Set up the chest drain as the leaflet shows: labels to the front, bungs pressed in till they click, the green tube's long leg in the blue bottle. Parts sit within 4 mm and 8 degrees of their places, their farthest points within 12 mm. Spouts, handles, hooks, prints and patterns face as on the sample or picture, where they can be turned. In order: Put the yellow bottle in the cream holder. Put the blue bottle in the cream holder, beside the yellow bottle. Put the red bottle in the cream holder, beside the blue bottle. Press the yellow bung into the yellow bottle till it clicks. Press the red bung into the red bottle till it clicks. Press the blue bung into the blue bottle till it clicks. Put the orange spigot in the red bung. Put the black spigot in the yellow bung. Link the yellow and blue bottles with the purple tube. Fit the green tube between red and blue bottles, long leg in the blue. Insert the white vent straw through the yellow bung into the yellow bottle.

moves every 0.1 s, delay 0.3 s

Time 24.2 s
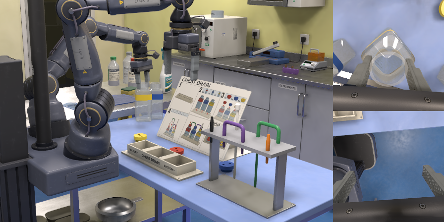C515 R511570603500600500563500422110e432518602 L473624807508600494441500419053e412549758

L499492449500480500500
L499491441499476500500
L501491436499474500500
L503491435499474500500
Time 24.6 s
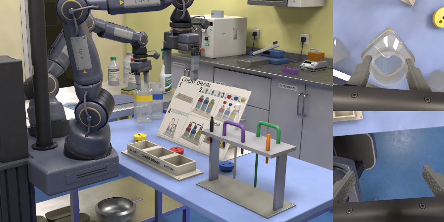C515 R511570603500600500563500422110e432518602 L473623798509600496452500412053e410543754

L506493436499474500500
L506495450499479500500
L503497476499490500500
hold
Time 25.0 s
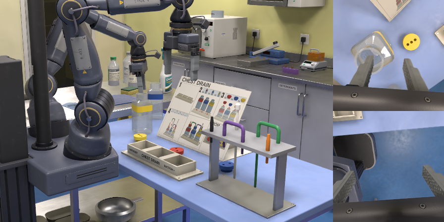C515 R511570603500600500563500422110e433518602 L473619771510599499489500401048e405530739

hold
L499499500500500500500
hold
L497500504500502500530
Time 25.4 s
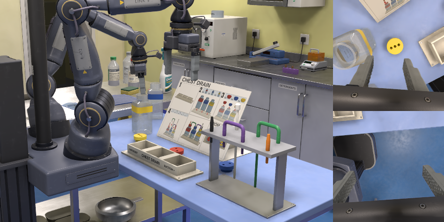C515 R511570603500600500563500422110e433518602 L475618761511599500503499400048e404526733

L495501516500508500500
L493502529500514500500
L490502539501519500500
L490503542501521500500
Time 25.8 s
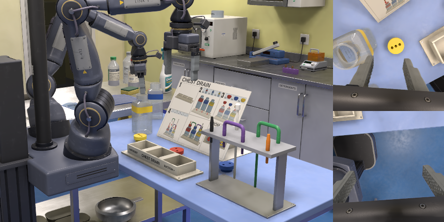C515 R511570603500600500563500422110e433518602 L474618763510599499500499400048e404527734

L490502538500519500500
L493501527500514500500
L496500513
hold
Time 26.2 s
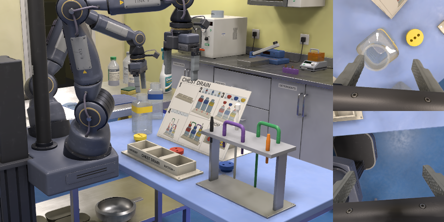C515 R511570603500600500563500422110e433518602 L471620779510599497472500404078e404531741

hold
L499499499500500500500
hold
hold
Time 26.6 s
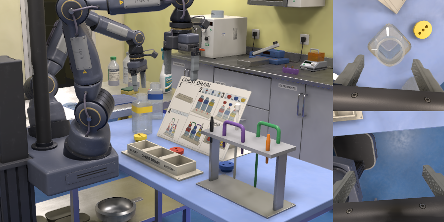C515 R511570603500600500563500422110e433518602 L470620785509599496464500407078e404534745

L501508498
L503516497
L503520497
L503519498
L502518498
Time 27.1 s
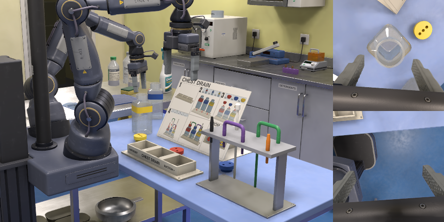C515 R511570603500600500563500422110e433518602 L470622784509599496464500407078e405534746

L502516498
L501509499
L500503499
hold
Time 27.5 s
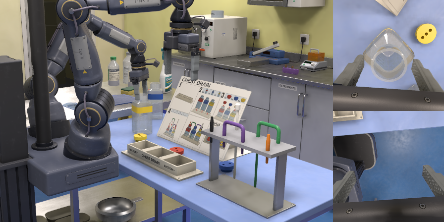C515 R511570603500600500563500422110e433518602 L472631783509600496464499407078e408536747

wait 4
L498499500
hold
hold
hold
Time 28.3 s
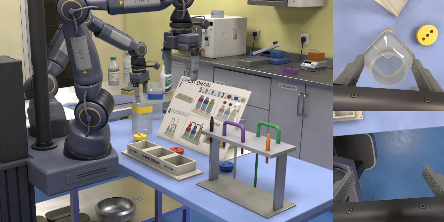C515 R511570603500600500563500422110e433518602 L472633783509599496464500407078e409537748

L499499500500501500470
hold
hold
hold
hold
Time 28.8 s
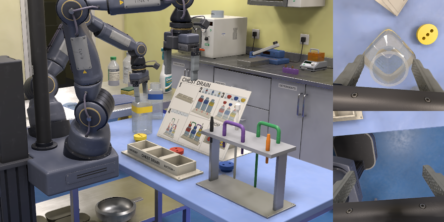C515 R511570603500600500563500422110e433518602 L472633783509599496464500407078e409537748

hold
hold
hold
L499495499
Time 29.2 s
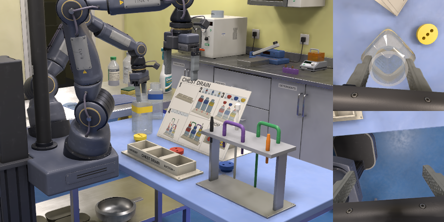C515 R511570603500600500563500422110e433518602 L472633783509599496463500407054e409537748

L499488499
L500480500
L500477500
L499481499
L499490499
hold
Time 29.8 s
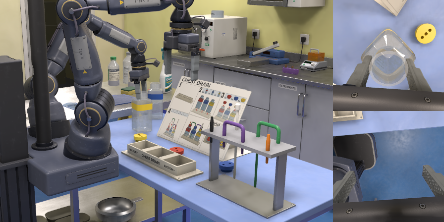C515 R511570603500600500563500422110e433518602 L472628783509600496463499407054e407536747

hold
hold
hold
L502488491500496500500
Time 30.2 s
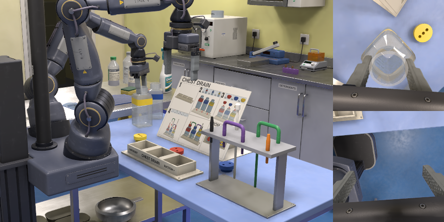C515 R511570603500600500563500422110e433518602 L472624783509599496463500407054e406535746

L505479480500491500500
L510478464501485500500
L514482452500480500500
L517484445500477499500
L518486443500475499500
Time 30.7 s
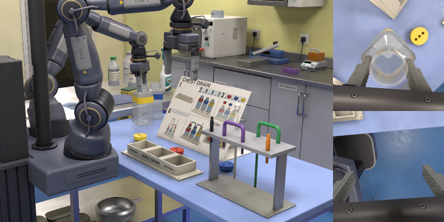C515 R511570603500600500563500422110e433518602 L473621781509600496467499405054e405533743

L518487443499475500500
L517488443499475500500
L518490442499475499500
L518491442499475499500
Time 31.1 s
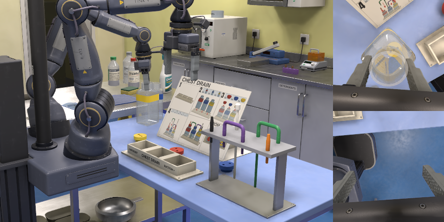C515 R511570603500600500563500422110e433518602 L481613757510599501502501400054e406526731

L517494443499475499500e514498467
L517497444499476499500
L518498441499475498500
L518500443498475498500
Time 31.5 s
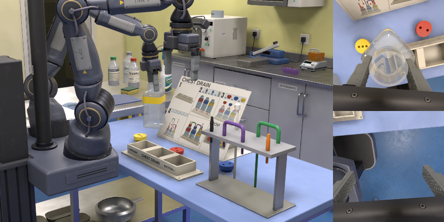C515 R511570603500600500563500422110e433518602 L488609732510599503539499408054e410524719

L518503442498475497500
L517505443498475497500
L516505443498475497500
L517506443498475497500
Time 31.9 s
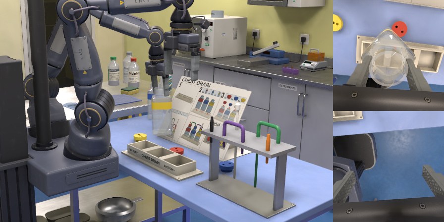C515 R511570603500600500563500422110e433518602 L495609710510599506566498425054e416524704

L516508448499478497500
L514512453499480498500
L508516469499487498500
L503517485499493499500
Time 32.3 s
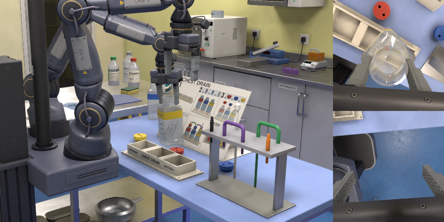C515 R511570603500600500563500422110e433518602 L504612682511599507591493459054e423529688

L500510496
hold
L499499500500500499500
hold
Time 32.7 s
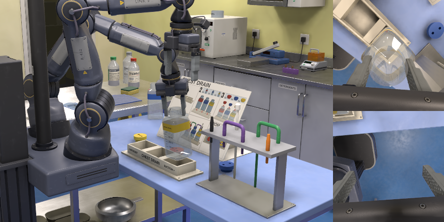C515 R511570603500600500563500422110e433518602 L508619667512599509597490479054e429535677

hold
hold
hold
L498498501
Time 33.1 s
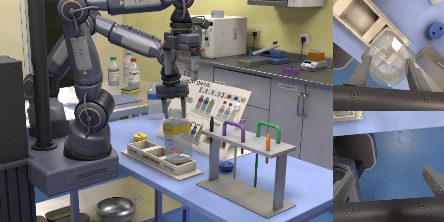C515 R511570603500600500563500422110e433518602 L509620666512599509597490480054e429536676

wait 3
L498500500
L498502500
L497503500
L496503500
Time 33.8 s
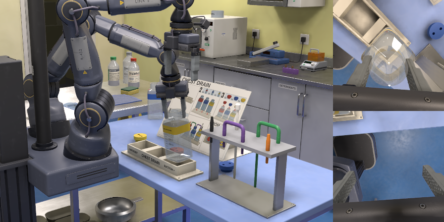C515 R511570603500600500563500422110e433518602 L508620667512599509597490480054e429536677

L496502501
L495501501
L495501501
L496502500
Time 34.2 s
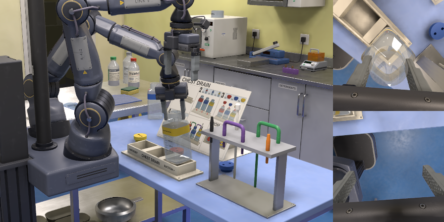C515 R511570603500600500563500422110e433518602 L508622667512599509597490480054e429536676

L498504500
L499504501501500502500
L500503501500500503500
L500503501500500503500
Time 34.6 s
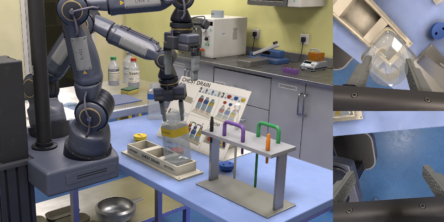C515 R511570603500600500563500422110e433518602 L507623667513599508597489480054e428535677

L500504500501500503500
L500503500501500503500
L500503500501500503500
L500503500501500503500
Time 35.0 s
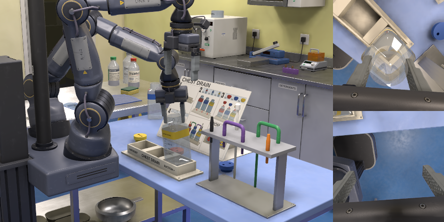C515 R511570603500600500563500422110e433518602 L508625667511599508598491480054e430537676

L501503500501500503500
L501503501
L501503501500500502500
L501503500500500502500
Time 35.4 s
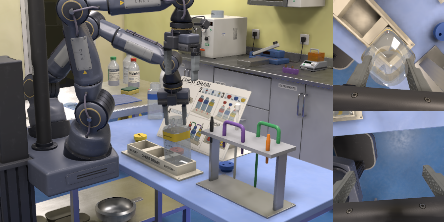C515 R511570603500600500563500422110e433518602 L509626666508599509598494480054e433539676

L501503500501500502500
L501502500501500502500
L501502500
L500503500500500501500
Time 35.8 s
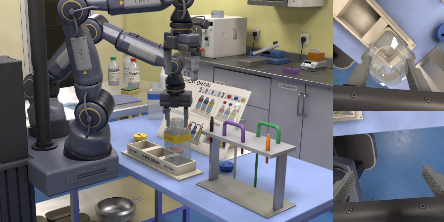C515 R511570603500600500563500422110e433518602 L510628666505600509598497480054e435542676

L500502500
hold
hold
hold
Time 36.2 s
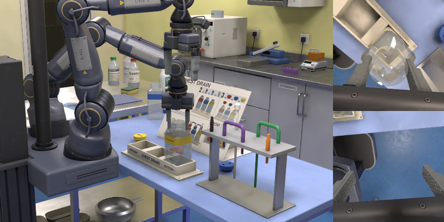C515 R511570603500600500563500422110e433518602 L511630666503600510598499480054e438544675

L499500501500500500524
hold
hold
hold
hold
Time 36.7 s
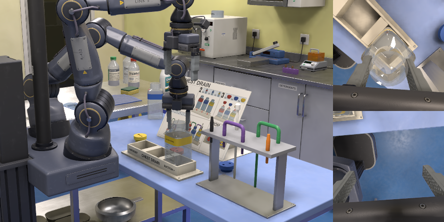C515 R511570603500600500563500422110e433518602 L511631666502600510598500480054e438545675

hold
hold
hold
L498493500
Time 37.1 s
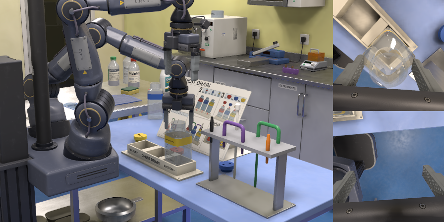C515 R511570603500600500563500422110e433518602 L511631667502600510598500480078e438545675

L498479500
L497466507501501499500
L494460525502502499500
L490466543503503499500
L487482557504504499500
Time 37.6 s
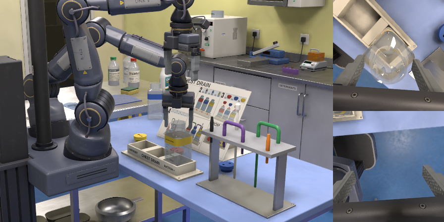C515 R511570603500600500563500422110e433518602 L511627666502600510598500480078e437544676

L486495563504504499500
L485501564504504499500
L485501566505505498500
L485501566505505498500
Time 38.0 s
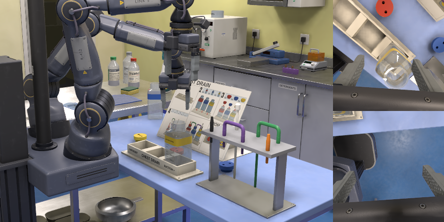C515 R511570603500600500563500422110e433518602 L508614683504599514597499476078e431535684

L485502565505505499500
L486502564505504499500
L486501563505504498500
L485501564505504498500
